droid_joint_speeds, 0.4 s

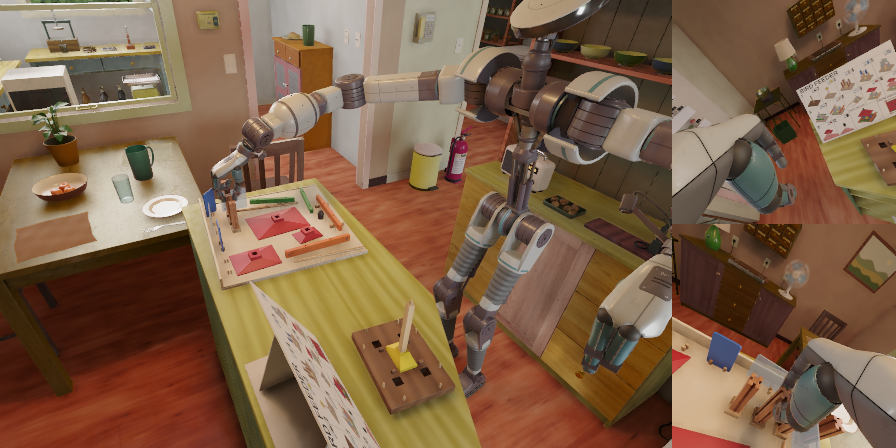R joints 85 53 -82 72 58 -48 39, 878 -460 117, 5 -1 -100, 99 -16 5, 5, tips 22 40 153, 24 76 155, 9 54 92. L joints 110 93 -89 105 -103 67 -154, 580 633 347, 0 0 -100, -98 -20 0, 15, tips 21 -33 153, 23 -83 155, 8 -54 93. Torso joints 552. Base. Camera 1108 766 822, -40 -72 -56, -88 47 2

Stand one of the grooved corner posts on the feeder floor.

[0.02, 0.01, 0.01, 0.02, 0.01, -0.03, -0.01, 1.00, 0.004, 0.036, -0.015, 0.006, -0.033, -0.014, 0.000, 0.000, -0.012, 0.00, 0.00, 0.00, 0.00, 0.00, 0.00, 0.00, 0.88, 0.000, 0.000, 0.000, 0.000, 0.000, 0.000, 0.000, 0.000, 0.000, 0.000, 0.000, 0.000, 0.000]
